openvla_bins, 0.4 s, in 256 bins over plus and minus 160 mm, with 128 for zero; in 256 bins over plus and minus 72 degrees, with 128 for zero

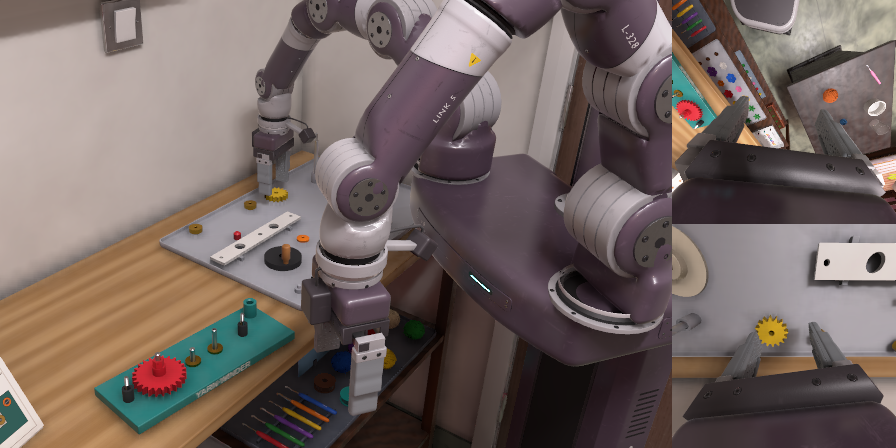R -136 -91 1578, -5 88 48, -40 42 -81, 67. L 9 155 773, -5 87 48, 36 47 -81, 94. Base. Camera 743, 5 -87 -48

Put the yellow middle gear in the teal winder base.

130 130 143 128 128 128 182 128 128 128 128 128 128 255 128 128 128
